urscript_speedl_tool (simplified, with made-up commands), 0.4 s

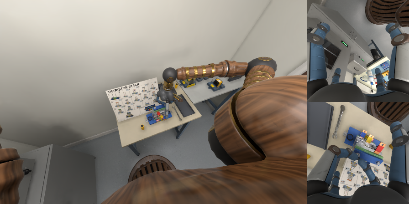R 92 662 446, 0 100 0, -100 0 -2, 6, tips 0 -13 162, 120 0 176, 0 13 163, -116 0 177. L -522 340 -185, 0 100 0, 93 0 38, 195, tips 0 110 179, 110 0 179, 0 -110 179, -110 0 179. Base. Head -22 55. Camera 854, 0 82 57, 100 0 0

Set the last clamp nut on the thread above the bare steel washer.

right: speedl(in_tool([-0.002, 0.000, 0.006, 0.00, 0.00, 0.00]), a=5)
right: rq_move(255)
right: set_thumb([0.000, 0.000, 0.000])
right: set_index([0.000, 0.000, 0.000])
right: set_middle([0.000, 0.000, 0.000])
right: set_ring([0.000, 0.000, 0.000])
left: speedl(in_tool([0.001, 0.000, 0.000, 0.00, 0.00, 0.00]), a=5)
left: rq_move(0)
left: set_thumb([0.000, 0.000, 0.000])
left: set_index([0.000, 0.000, 0.000])
left: set_middle([0.000, 0.000, 0.000])
left: set_ring([0.000, 0.000, 0.000])
set_base([0.000, 0.000, 0.000])
set_head([0.00, 0.00])
